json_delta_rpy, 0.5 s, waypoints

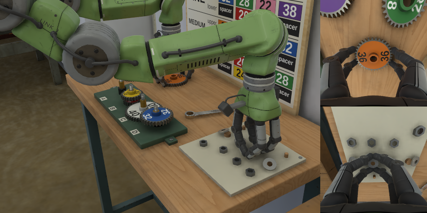R 536 -407 23, 0 0 -100, 0 100 0, 0, tips 19 -7 146, 18 5 146, -18 4 146, -18 -8 146. L 605 54 14, 0 0 -100, 100 7 0, 80, tips 18 48 147, 18 -48 146, -18 -48 146, -18 48 146. Base. Camera 93 -864 466, 39 79 -47, 88 -47 -7

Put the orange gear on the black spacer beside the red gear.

{"right": {"position": {"x": -1.9, "y": 4.5, "z": 4.8}, "thumb": {"thumb_x": 0.3, "thumb_y": 6.0, "thumb_z": -3.2}, "index": {"index_x": 0.0, "index_y": -10.4, "index_z": -4.6}, "middle": {"middle_x": 0.0, "middle_y": -8.5, "middle_z": -4.4}, "ring": {"ring_x": 0.0, "ring_y": 10.1, "ring_z": -4.2}}, "left": {"position": {"x": -0.7, "y": 1.1, "z": -2.0}, "rotation": {"roll": 0.2, "pitch": -0.2, "yaw": -0.1}, "grip": 0.51, "thumb": {"thumb_x": -0.2, "thumb_y": -26.3, "thumb_z": -4.1}, "index": {"index_x": 0.0, "index_y": 43.7, "index_z": -10.2}, "middle": {"middle_x": 0.0, "middle_y": 44.5, "middle_z": -10.1}, "ring": {"ring_x": 0.0, "ring_y": -45.4, "ring_z": -11.1}}, "base": {"forward": -0.1, "left": 0.0, "turn_left": 0.0}}
